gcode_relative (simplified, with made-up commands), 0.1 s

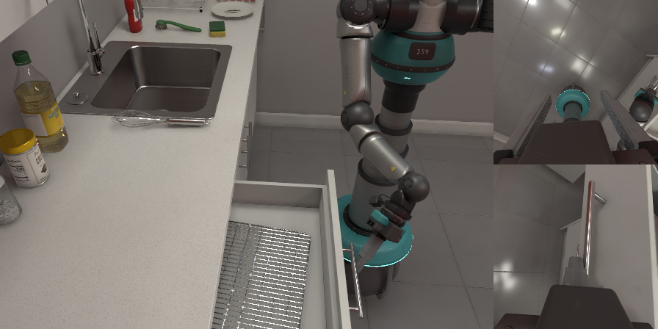R 539 -166 792, 47 -50 -73, 1 -82 57, 0. L 430 229 1141, 0 -1 -100, 59 -81 1, 80. Camera 1187 -376 1631, -77 -7 -64, -9 100 0

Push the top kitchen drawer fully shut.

T1 G91 G1 X-0.2 Y-18.9 Z-0.6 A-0.3 B-0.1 C0.1 S0.2
